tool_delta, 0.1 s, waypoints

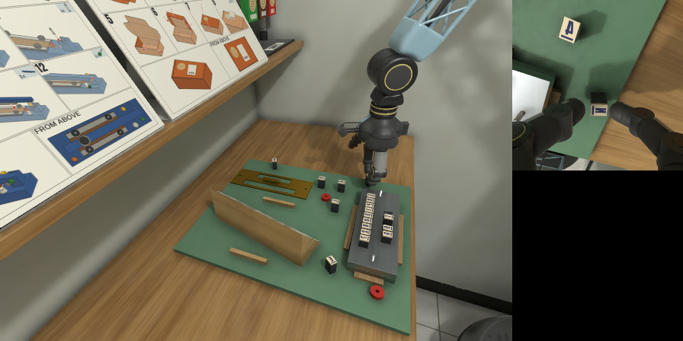R 281 454 624, 1 100 5, 11 -5 99, 25, tips 0 -26 176, 30 125 157, 0 23 178, -30 125 157. Camera 511, -4 56 83, 100 8 0

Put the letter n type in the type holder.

R500500506500501499500t500499500i500500500m500500500r500500500
